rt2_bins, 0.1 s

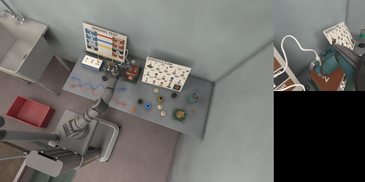R 730 -155 193, 76 31 -57, 39 -92 2, 3, tips 15 27 91, 15 48 92, 5 38 53. Base. Camera 127 -429 1416, 30 9 -95, 34 -94 2

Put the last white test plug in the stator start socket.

0 128 129 125 127 128 128 255 128 128 128 128 128 128 128 128 128 128 128 128
